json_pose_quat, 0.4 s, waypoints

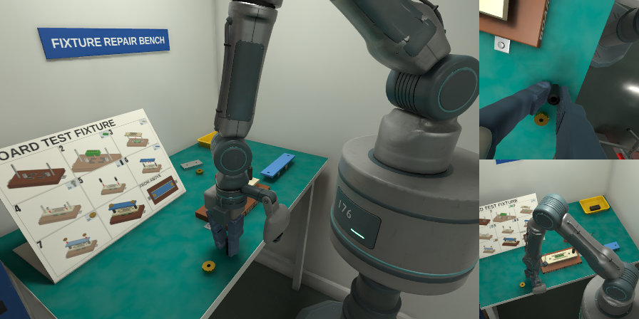R 454 -51 23, 1 0 -100, -61 79 0, 17. Base. Camera 589 408 483, -29 -85 -43, -95 32 0
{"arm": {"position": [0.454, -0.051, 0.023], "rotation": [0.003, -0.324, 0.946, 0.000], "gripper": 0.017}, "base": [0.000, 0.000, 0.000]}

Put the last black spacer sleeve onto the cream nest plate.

{"arm": {"position": [0.453, -0.057, 0.069], "gripper": 0.014}}
